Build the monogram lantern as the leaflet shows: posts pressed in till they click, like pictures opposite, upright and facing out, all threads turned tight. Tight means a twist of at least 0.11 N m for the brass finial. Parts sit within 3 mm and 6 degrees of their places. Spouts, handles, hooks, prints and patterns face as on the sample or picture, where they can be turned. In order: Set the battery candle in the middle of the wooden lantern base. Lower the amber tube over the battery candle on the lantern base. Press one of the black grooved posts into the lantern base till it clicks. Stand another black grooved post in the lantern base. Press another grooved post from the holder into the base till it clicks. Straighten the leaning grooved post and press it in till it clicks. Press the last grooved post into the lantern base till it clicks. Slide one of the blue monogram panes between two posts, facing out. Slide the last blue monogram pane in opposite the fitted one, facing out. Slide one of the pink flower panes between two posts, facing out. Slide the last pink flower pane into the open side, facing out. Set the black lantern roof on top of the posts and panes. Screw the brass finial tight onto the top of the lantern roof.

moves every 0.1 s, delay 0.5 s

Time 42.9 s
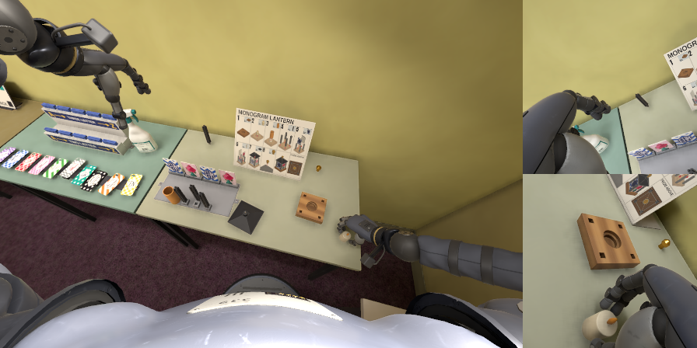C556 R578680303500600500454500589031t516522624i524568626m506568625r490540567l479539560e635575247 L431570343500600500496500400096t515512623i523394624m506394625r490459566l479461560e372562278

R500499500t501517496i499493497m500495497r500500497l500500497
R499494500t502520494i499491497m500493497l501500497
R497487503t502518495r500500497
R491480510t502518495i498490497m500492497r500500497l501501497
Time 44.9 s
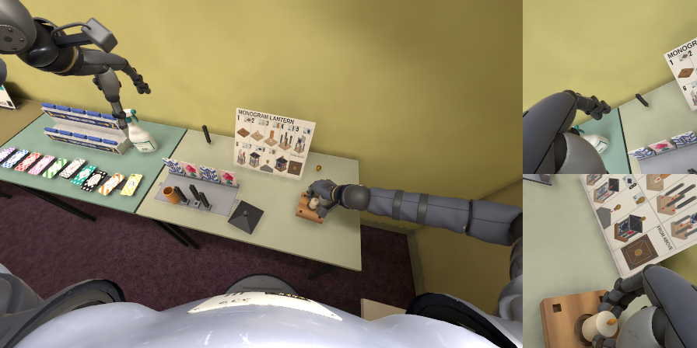C556 R552672333500600499454500589022t515526624i524563625m506563625r490542556l478542551e623583274 L431570343500600500496500400096t515512623i523394624m506394625r490459566l479461560e372562278

R499506500
R500509500
R500510500
R500510500
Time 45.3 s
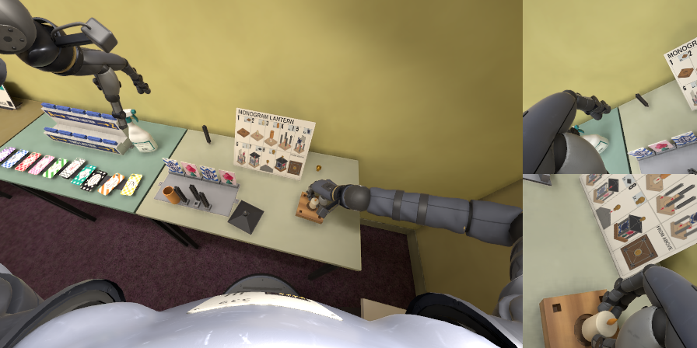C556 R552672333500600500454500589022t515526624i524563625m506563625r490543556l478542551e622583274 L431570343500600500496500400096t515512623i523394624m506394625r490459566l479461560e372562278

R500508500
R500505500
hold
hold
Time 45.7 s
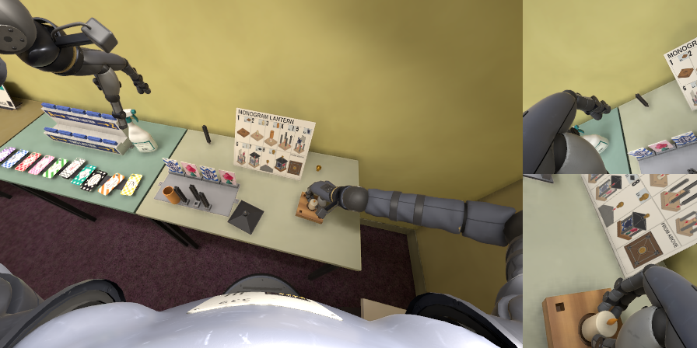C556 R552675333499600499453501589022t515526624i524563625m506563625r490543556l478542551e622584274 L431570343500600500496500400096t515512623i523394624m506394625r490459566l479461560e372562278

Rt501513497i499492498m500495498 L499506500t500496501i500507501m500504500
R500499499t500505499i500497499m500498499 L497515500500499500500t500488501i500515501m500512500
R500498499t500499500i500501500m500501500 L494527499500498500500m500512500
R500497500t500498500i500502500m500502500 L491538499500498500500t500494500i501504500m500510500
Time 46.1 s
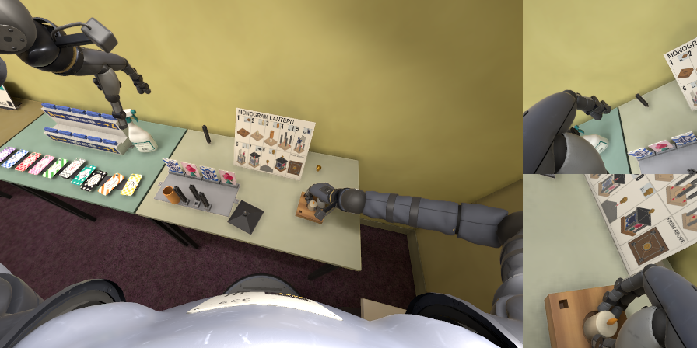C556 R552678333499600499454500589022t515526624i524563625m506563625r490543556l478542551e620586274 L431570343500600500496500400096t515512623i523394624m506394625r490459566l479461560e372562278

R500491500t500497500i499503500m500503500 L489545500500498500500t500495500i501501500
R500484500t500496500i500504500m500504500 L489548500500497500500t500494501i500503500m500502500r500500499l500500499
R501472502t500489500i500514500m500513500r500498504l501498502 L489549499500497500500t500485501i499508500m500505500r500500497l500500498
R504461505t500489500i500515500m500514500r500499503l500499503 L489548500501497500500t500499500i499500500m500501500r500501500l501500500
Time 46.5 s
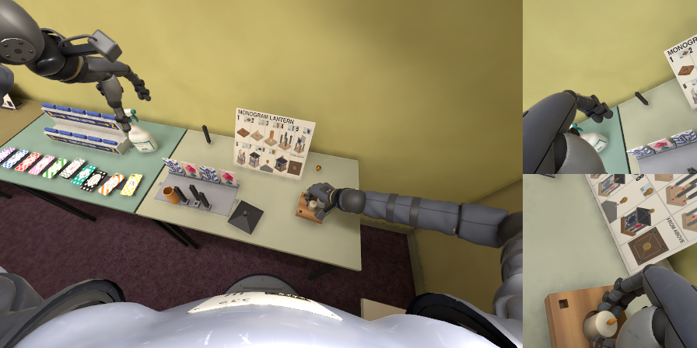C556 R552677333499600499454500589024t515525624i525563626m507564625r490543556l478542551e620586274 L430575343500600500497500400085t515504624i523406626m506402625r490459566l479461560e371562276

R510456511t500493500m500511500r500498507l500498506 L489549500501497500500i500497500r500500501l500500501
R515456518r500499504e511468502 L489549500500497500500l500500501
R519458523r500500504l500500503e509468503 L489549500500497500500
R521460524r500500502l500500502e508471500 L490549500500497500500
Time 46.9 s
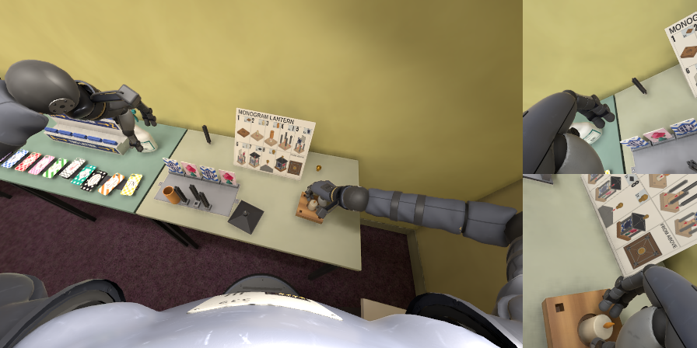C556 R552670333499600499454500589037t515519624i524571626m507571625r490543557l479541552e623582274 L425598343500600499501499400068t515494625i523412625m506410625r490459565l479461559e367564264

R521460525r500500502e506475499 L490549500500497500500
R521460525500500499500e505477499 L489548500501497500500
R521460525r500499502l501500501e503481500 L489549499501497500500
R520460524e503482499 L490549499500497500500
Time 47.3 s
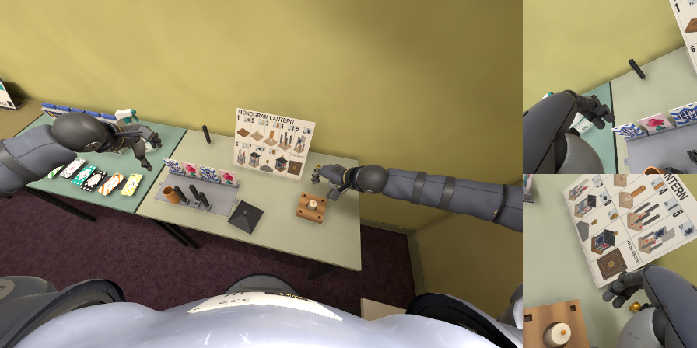C556 R557653339499600499454500589055t515512624i524581626m507581625r490541563l478539557e627573274 L420617343500600500505500400072t515496625i523409625m506410625r490460566l479461560e366565260

R520462523501500500500 L491546500
R518466522 L492541500500498500500
R513475516 L495530500
R508484509 L498519500
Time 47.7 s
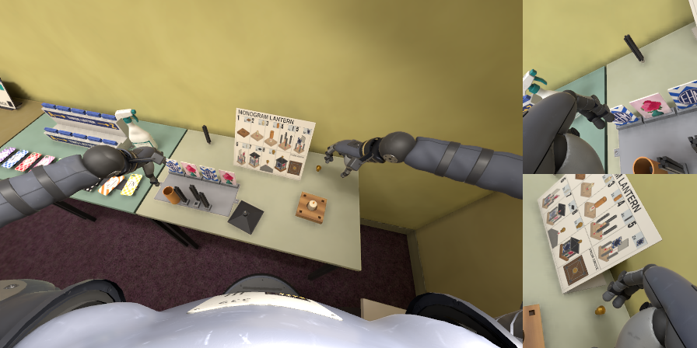C556 R566635350500600499454501589055t515512624i524582626m507582625r490541565l478539559e630561274 L416639343500600500510500400072t515497625i523409625m506410625r490460566l479461560e367570258

R504493504 L499509500
hold
hold
hold
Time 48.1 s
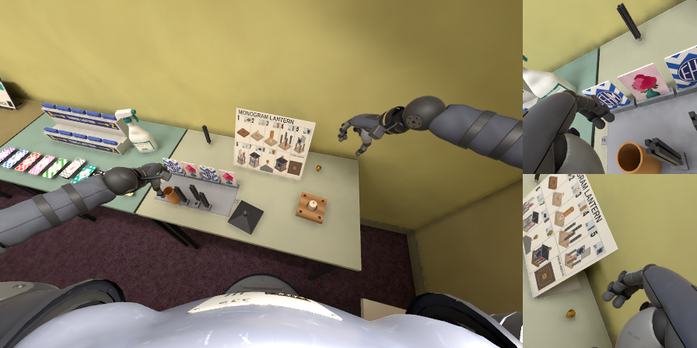C556 R575618360500600500453500589055t515512624i524582626m507582625r490540566l479539559e630554274 L412659343501600500513500401072t515497625i523409625m506410625r490460566l479461560e370580258

L499499500
L499500500t500496500i500504500m500504500
L500504500500500501500t500495500m500505500
L500509499i500504500m500505500
L500515499t500496500i500505500m500505500e503506502
L500518500t500496500m500505500e504508503
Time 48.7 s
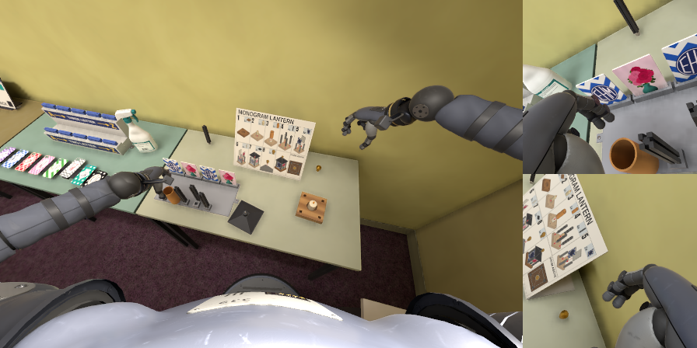C556 R576617361500600500454500589055t515512624i524582626m507582625r490540566l479539559e630554274 L412662343501600500513500401072t515497625i523409625m506410625r490460566l479461560e370582258

L500515500t500496500i500505500m500505500e505509503
L500512499t500496500i500505500m500505500
L500507500t500496500i500505500m500505500
L500503500t500496500i500505500m500505500
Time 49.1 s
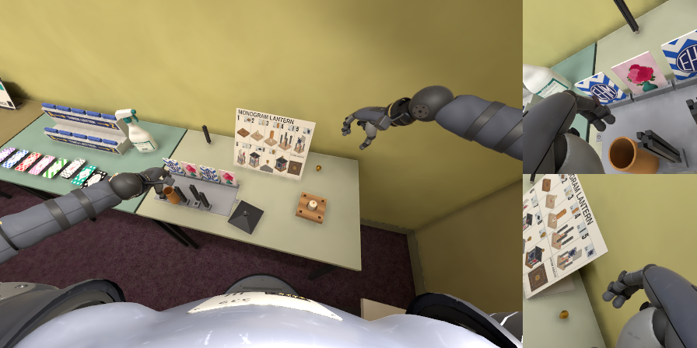C556 R576617361500600500454500589055t515512624i524582626m507582625r490540566l479539559e630554274 L411664343500600500513500401063t515492625i523414625m506415625r490460566l479461560e371584258

L500501500t500496500i500505500m500505500
Lt500496500i500505500m500505500
L500500500500499500500t500496500i500505500m500505500
Lt500496500i500505500m500505500
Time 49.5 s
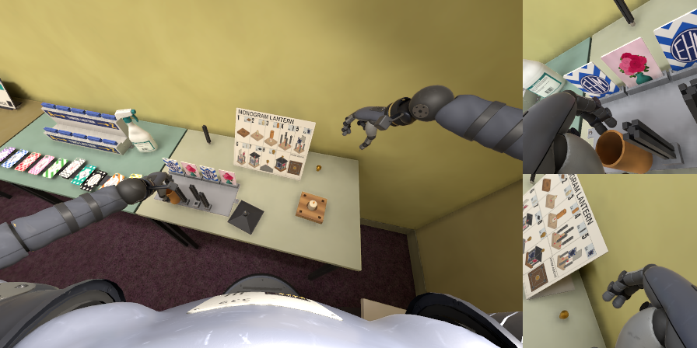C556 R576616361500600500453500589055t515512624i524582626m507582625r490540566l479539559e630554274 L411671342500600500513500401052t515487625i523420625m506421625r490460566l479461560e373586259

Lt500495500i500505500m500505500
Lt499500500i500505500m501500500
Lt500496499i500502499m500502499
Lt501488498i500504499m500505498r500500498l500500498
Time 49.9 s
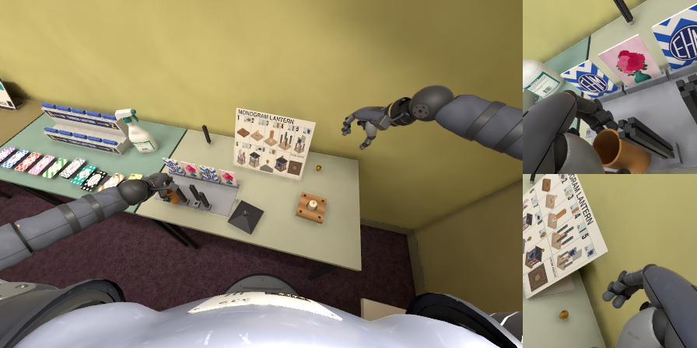C556 R576617361500600500454500589055t515512624i524582626m507582625r490540566l479539559e630554274 L411671343500600500513500401042t515483625i523426625m506427625r490460566l479461560e373587259

Lt502481496i499506498m500508497r500500497l501500497
Li499508498m500508497
L500498500t501482496i499509498m500510497r500500497l501499497
L500492500r500500497
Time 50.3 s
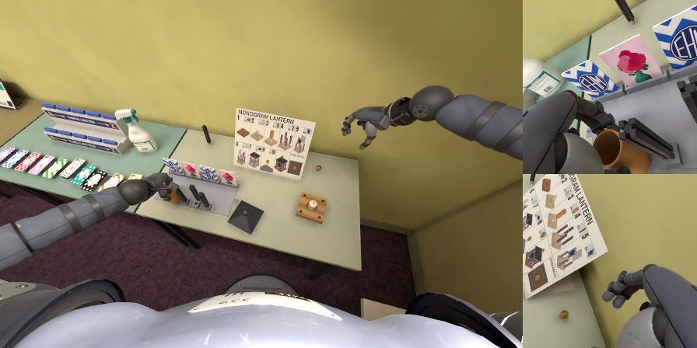C556 R576617361500600500454500589055t515512624i524582626m507582625r490540566l479539559e630554274 L411671343500600500514500401037t515482625i524431626m506430626r490460566l479461560e373587259

L500482500l500500498
L500468500r499500497l500500498
L500455500
L501448500m499509497r500499497l500499498
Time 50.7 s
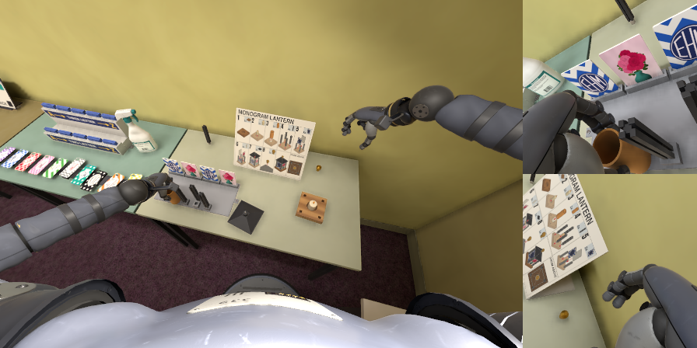C556 R576617361500600500454500589055t515512624i524582626m507582625r490540566l479539559e630554274 L411671343500600500514500401034t516479624i524430625m506431625r491460563l479461557e373587259

L503447499500501500500
L513452499500504500500
L526461499500507500500t502482496r499499499l500499498
L540478498500510500500
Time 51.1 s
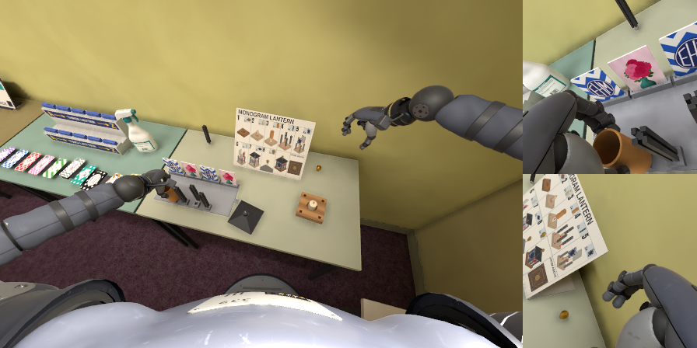C556 R576617361500600500454500589055t515512624i524582626m507582625r490540566l479539559e630554274 L411663343500600500514500401034t515479624i524431625m507431625r490460560l479460554e371582258

L550493497499512500500e510519518
L555500497499513500500r500499499
L555500497500514500500
L555501496500514500500
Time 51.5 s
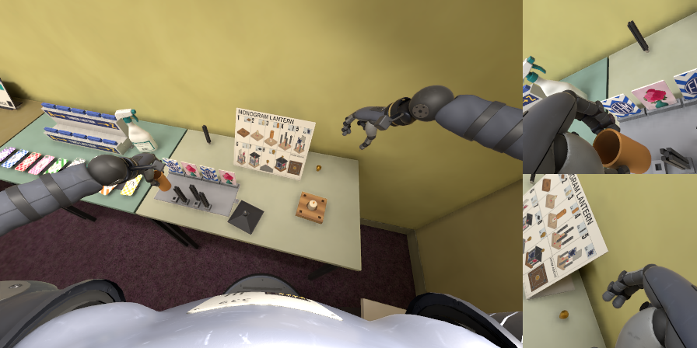C556 R576616361500600500454500589055t515512624i524582626m507582625r490540566l479539559e630554274 L414641342499600500511500401034t515479624i524431625m506431625r490459557l479459552e367571257

L555501497500514499500
L555502497500514499500
L554504497500513500500e529522526
L554507496500513500500e531520526
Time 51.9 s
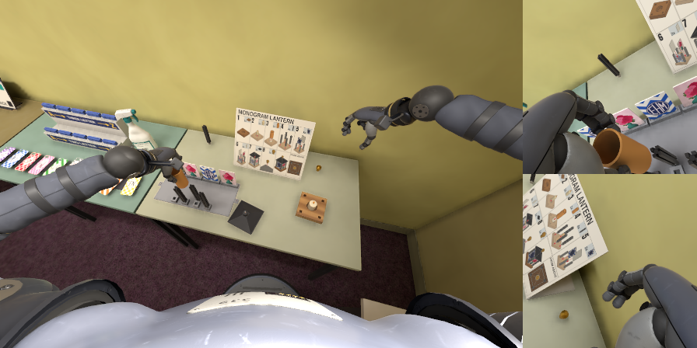C556 R576617361500600500454500589055t515512624i524582626m507582625r490540566l479539559e630554274 L434635341499600500494500400034t516479624i524431625m506431625r490458557l478458551e371579265

L554508496500513500500e533519524
L554508496500513500500
L554508497500514499500
L554509497500514499500
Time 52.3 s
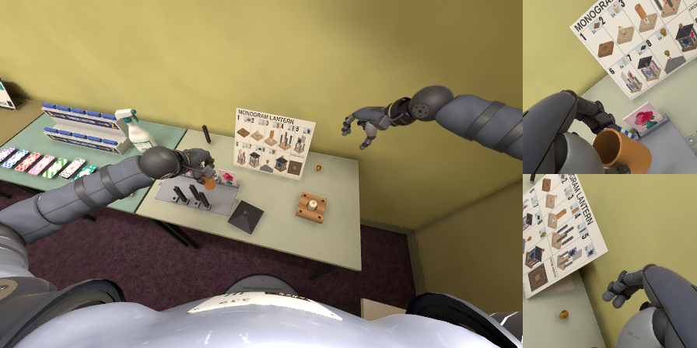C556 R576616361500600500454500589055t515512624i524582626m507582625r490540566l479539559e630554274 L459636340500600500473500404034t516479624i524431625m506431625r490457556l478458551e382591275

L554509496500513500500
L554508496501513500500
L554509496500513499500e540504518
L553509497500513499500
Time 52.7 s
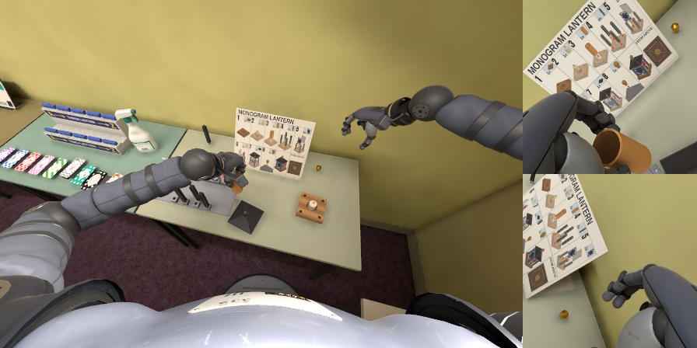C556 R576617361500600500454500589055t515512624i524582626m507582625r490540566l479539559e630554274 L486640338499600500452499412034t516479624i524431625m506431625r490457556l478458551e401601288

L553508497500514500500
L554508496500514500500
L553509496501513499500
L550510497501512499500
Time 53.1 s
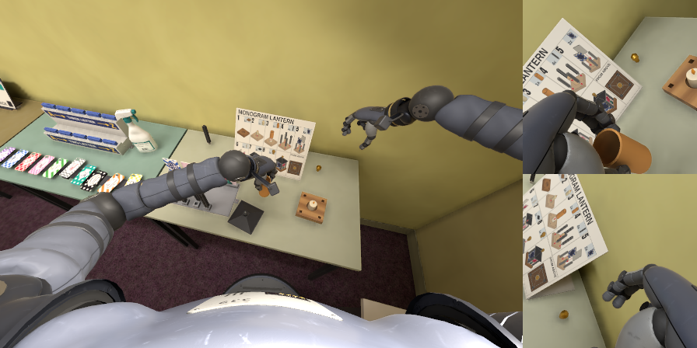C556 R576617361500600500454500589055t515512624i524582626m507582625r490540566l479539559e630554274 L507643336499600500436499423034t516479624i524431625m506431625r490457556l478458551e415605294

L545511497500511499500
L532512498500508500500
L517511499500504500500
L506506500500502499500t500482496i499509498
